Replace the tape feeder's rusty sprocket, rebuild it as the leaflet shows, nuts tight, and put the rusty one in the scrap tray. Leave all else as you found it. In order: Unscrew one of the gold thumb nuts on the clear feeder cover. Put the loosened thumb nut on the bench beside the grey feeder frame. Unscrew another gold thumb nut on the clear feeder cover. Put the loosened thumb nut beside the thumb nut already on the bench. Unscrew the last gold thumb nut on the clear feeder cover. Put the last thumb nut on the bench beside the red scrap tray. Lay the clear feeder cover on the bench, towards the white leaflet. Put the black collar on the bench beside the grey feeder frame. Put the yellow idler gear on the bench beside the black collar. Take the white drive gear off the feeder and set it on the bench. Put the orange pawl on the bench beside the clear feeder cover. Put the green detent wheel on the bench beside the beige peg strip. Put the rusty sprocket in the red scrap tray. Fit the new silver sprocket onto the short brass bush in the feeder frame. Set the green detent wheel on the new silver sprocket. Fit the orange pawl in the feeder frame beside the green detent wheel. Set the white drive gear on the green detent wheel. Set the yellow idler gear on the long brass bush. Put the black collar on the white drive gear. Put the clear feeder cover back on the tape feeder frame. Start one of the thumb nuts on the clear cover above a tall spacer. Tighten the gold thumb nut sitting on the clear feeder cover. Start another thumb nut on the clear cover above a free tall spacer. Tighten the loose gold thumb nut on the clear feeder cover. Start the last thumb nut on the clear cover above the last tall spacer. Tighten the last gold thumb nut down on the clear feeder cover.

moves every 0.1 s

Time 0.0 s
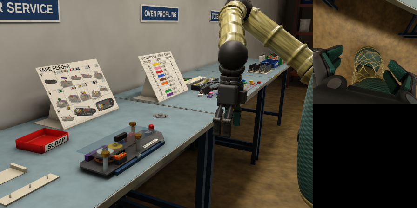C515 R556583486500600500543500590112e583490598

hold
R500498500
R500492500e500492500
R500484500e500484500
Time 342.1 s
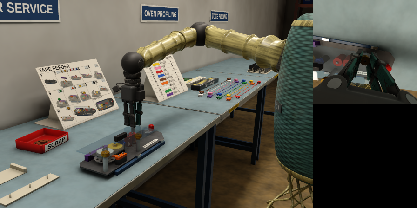C515 R477599556500600500566500575022e552518649

R500499500501551500500e500499500
R500499500501551500500
R500499500500551500500
R501499500500551500500
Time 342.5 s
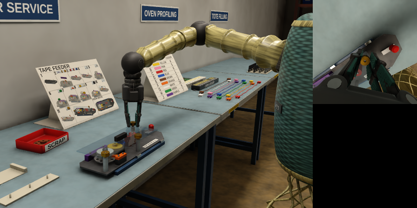C515 R477599556500600500600500507022e552517649

R501499500500551500500e500500500
R501499500500550500500
R501499500500550500500
R501499500501551500500
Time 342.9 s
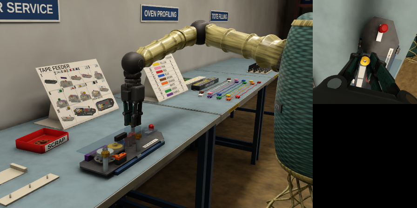C515 R477599556500600500577500436022e552516649

R501499500501551499500e499499499
R501499500500551500500
R501499500500551500500
R501499500500551500500
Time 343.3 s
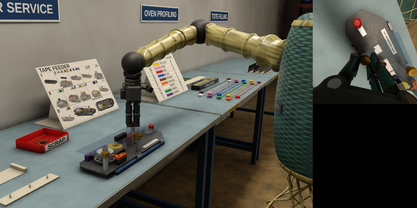C515 R477599556500600500509500400022e552515648

R501499499500551500500e500497499
R501499499500550500500
R501499499500551499500
R501499499500551499500e499498499
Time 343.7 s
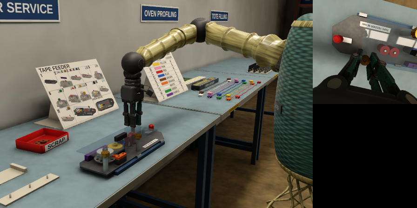C515 R477599556500600500437500423022e551513648

R501499499500551500500
R501499499500550500500
R501499499501550500500e499498499
R501499499501547500500
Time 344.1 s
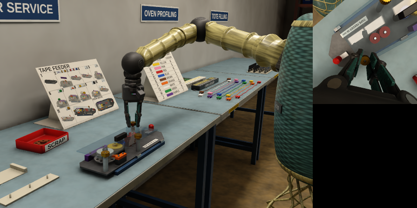C515 R477599556500600500401500488022e551513648

R501499499500542500500
R501499499500528500500
R501499499500511500500
hold
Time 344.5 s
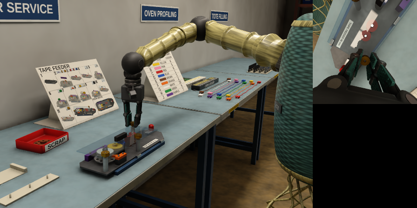C515 R477599556500600500402500521022e551512647

hold
R501499499500483500514
R500499499500466500508
R500499499500456500500e500505501
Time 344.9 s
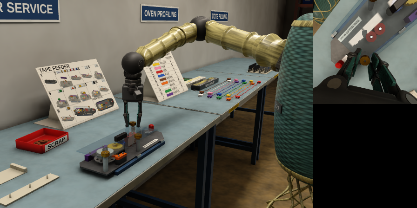C515 R477599556500600500401500488030e551512647

R500499500500451500500
R501501500500449500500
R500500500500449500500e500504501
R500499499500449500500
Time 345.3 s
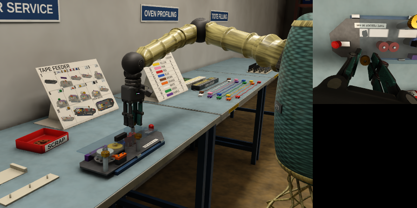C515 R477599557500600500437500422030e551514648

R500499499500449500500
R501500499500449500500e500505501
R500500500500450500500
R500500500500450500500
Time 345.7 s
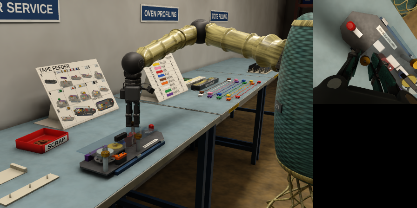C515 R477599557500600500509500400030e552515648

R500499499500449500500
R500499499500449500500e500505501
R500500499500449500500
R500500500500449500500
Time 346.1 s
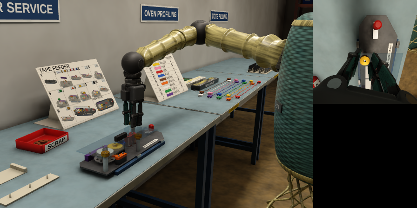C515 R477599556500600500576500435030e551516649

R500500500500449500500
R501500500500449500500e501503501
R501500499500449500500
R500500500500449500500e500506501
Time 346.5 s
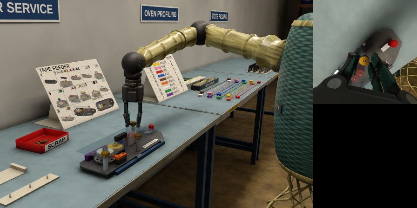C515 R477599556500600500600500508030e552517649

R499499500500450500500
R500500499500450500500
R501500499500449500500
R500499499500449500500e500502500
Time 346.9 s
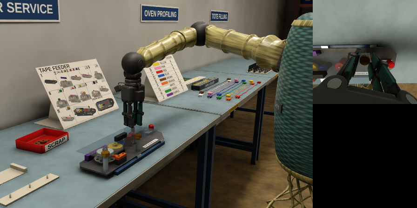C515 R477599556500600500566500575030e552518649

R500499500500449500500
R500500500500449500500
R500500500500450500500e500504501
R500500499500450500500
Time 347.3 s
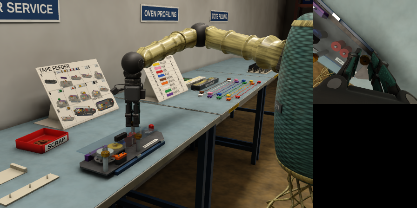C515 R477599556500600500494500600030e552519649

R500500499500453500500
R500499499500458500500
R501499500500472500500
Re501504501
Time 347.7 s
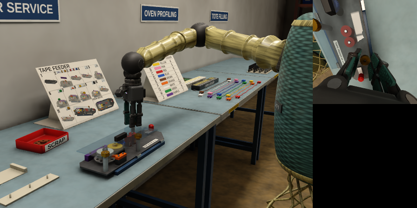C515 R477599557500600500446500584030e552519649

hold
R500500499500500500500
hold
R500499499500501500489
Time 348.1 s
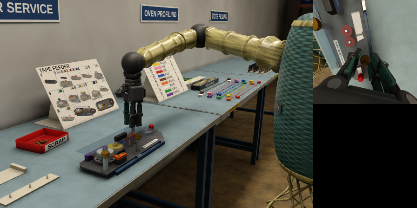C515 R477599556500600500445500584030e552520649

R500500500500512500500
R500500500501528500500
R500500500501540500500
R500500500500547500500
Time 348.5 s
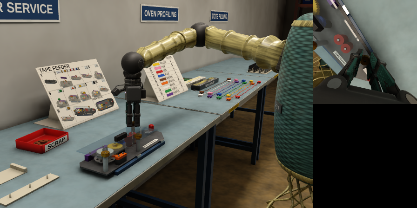C515 R477599556500600500489500599022e552519649

R500500500500550500495e500500500
R500500500501551500500
R500500500501551500500
R500500500501551500500e500499500
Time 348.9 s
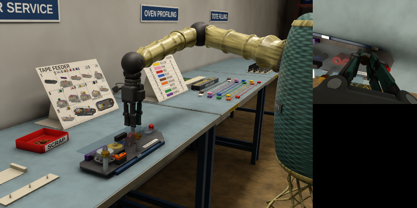C515 R477599556500600500561500579022e551518649

R500500500501551500500
R500500500500551500500
R501500500500551500500
R501500500501551500500e500499500
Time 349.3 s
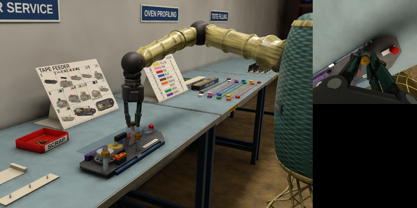C515 R477599556500600500599500513022e552517649

R501500500501550500500
R501500500500550500500
R501500500500551500500
R501500500500551500500e500500500
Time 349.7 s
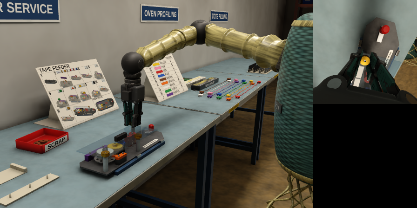C515 R477599556500600500580500440022e551516648

R501500500500551500500
R501499500500551500500
R501499500500551500500
R501499500500551499500e499498498
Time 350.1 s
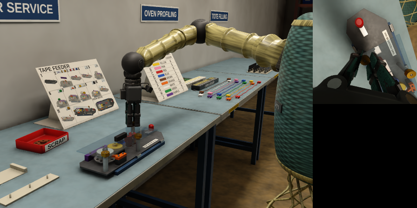C515 R477599556500600499515499401022e552515648

R501499500500551499500
R501499500501551500500e499498499
R501499499501551500500
R501499499500551500500
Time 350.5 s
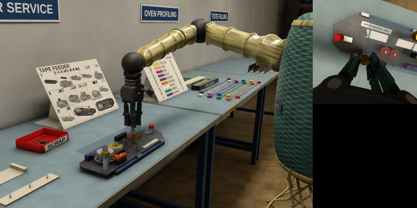C515 R477599556499600500441499419022e552514648

R501499499500550500500
R501499500500550499500e499497498
R501499500500551499500
R501499499500549500500e499500499
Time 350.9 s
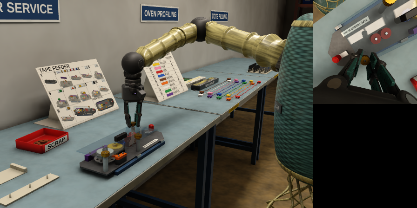C515 R477599556500600499402499483022e552512648

R501499499501544500500
R501499499500533499500
R501499499500516499500
hold
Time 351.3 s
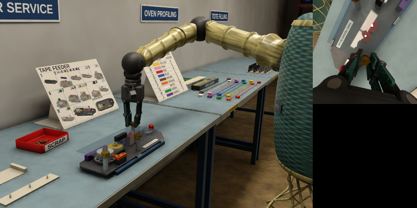C515 R477599556500600500402500522022e551512648

hold
R501499499500483500514
R501499499500466500508
R501499499500456500500e500505501
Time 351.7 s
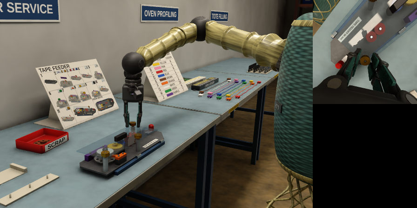C515 R477599556499600500401499489030e552512648

R500499500500451500500
R500500500500449500500
R500499499500449500500
R500499499500449500500e499505500
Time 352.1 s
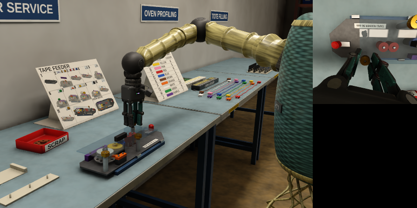C515 R477599556500600499437499422030e552513648

R500500499500449500500
R500501500500449500500
R500500500500449500500e500502500
R500499499500449500500
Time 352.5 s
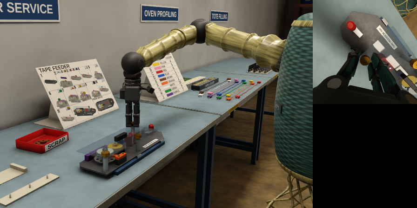C515 R477599556500600500510500400030e551515648

R500499499500450500500e500505501
R500499500500450500500
R500500500500449500500
R500500499500449500500
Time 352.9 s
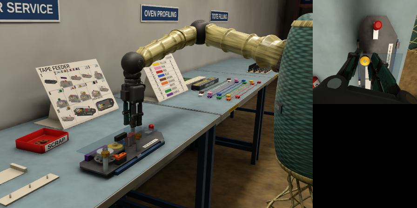C515 R477599556500600500576500436030e551516648

R501500499500449500500e500504501
R501500500500449500500
R500500500500449500500
R499499499500449500500e500505501
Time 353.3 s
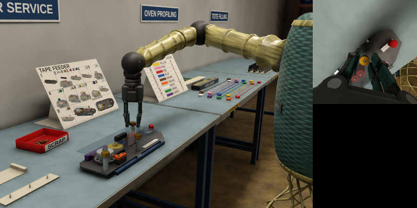C515 R477599556500600500600500508030e551517649

R500499499500450500500
R500500500500450500500
R500500500500449500500
R500500499500449500500
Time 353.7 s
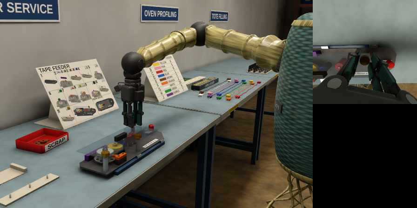C515 R477599556500600500566500575030e551518649

R500500499500449500500e500503500
R501499500500449500500
R501500500500449500500
R500499500500450500500e500505501
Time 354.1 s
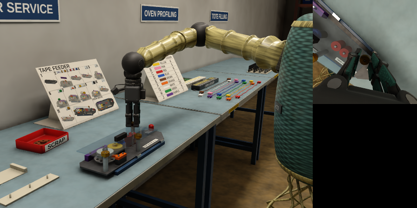C515 R477599556500600500494500600030e552518649

R500500499500453500500
R500500499500458500500
R500500500500472500500
hold
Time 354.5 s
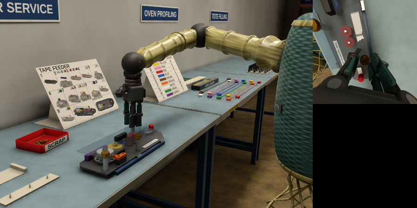C515 R477599557500600500446500584030e552520649

hold
R500499499501516500479
R500499499501533500500
R501500499500544500500e500501500
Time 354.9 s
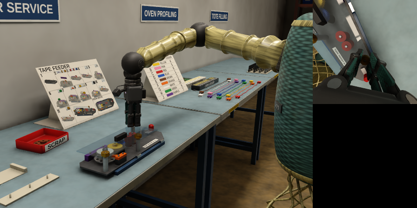C515 R477599556500600501475499597022e551519649

R500500500500549500500
R500500500500550500500
R500500500500551500500
R500500500500551500500e501501501
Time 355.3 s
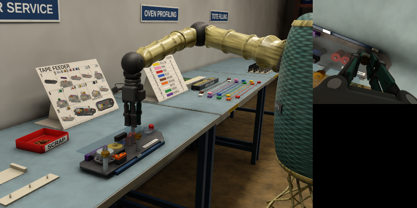C515 R477599556500600500550500587022e551518649

R500500500500551500500
R501499500500551500500
R501499500500551500500
R501499500500551500500
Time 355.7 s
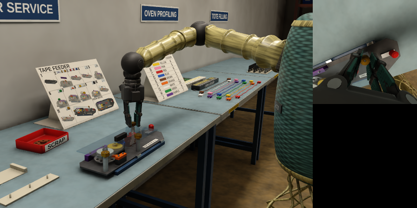C515 R477599556500600500596500526022e551517649

R501499500500550500500e500501500
R501499500500550500500
R501499500500551500500
R501499500501551500500
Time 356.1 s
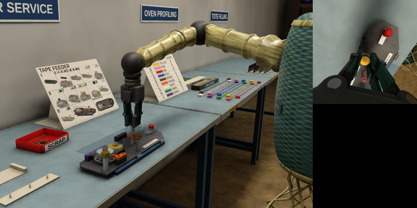C515 R477599556500600499588500452022e551517649

R501499500501551500500e500499500
R501499500500551500500
R501499500500551500500
R501499500501551500500
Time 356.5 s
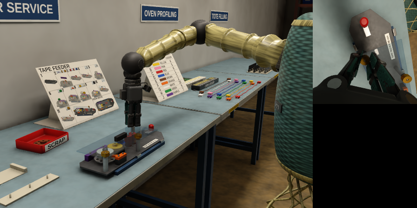C515 R477599556500600499528499404022e552516649

R501499500501551500500
R501499500500551500500e500498499
R501499500500551500500
R501499500501551500500
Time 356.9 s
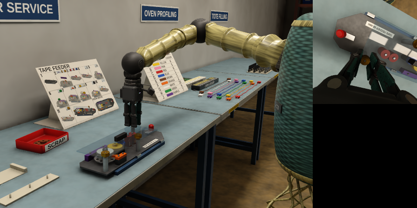C515 R477599556499600500453499412022e552514648

R501499499500551500500e499499499
R501499499500549500500
R501499500500537499500
R500500500500490500500
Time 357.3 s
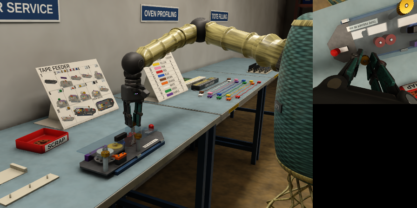C515 R477599556500600500414500449022e551513648

hold
hold
hold
hold
R500500500500499500540
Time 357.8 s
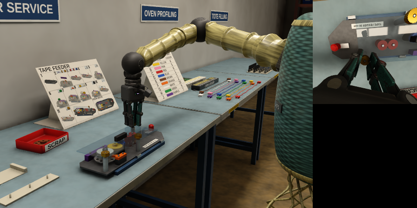C515 R477599556500600500423499436022e551513648

R500500500501499500540
R500500500501499500540
R500498499500499500536
R501493499
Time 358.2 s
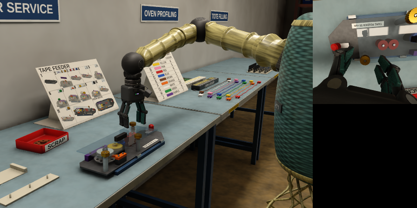C515 R477599556500600500424500435071e551513648

R501486499
R500473499e504493501
R499462499e505490501
R500457500
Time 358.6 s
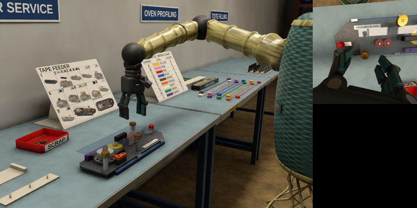C515 R477588556499600500424500435070e553510648

R500454500
R500456499
R499460499
R499470500
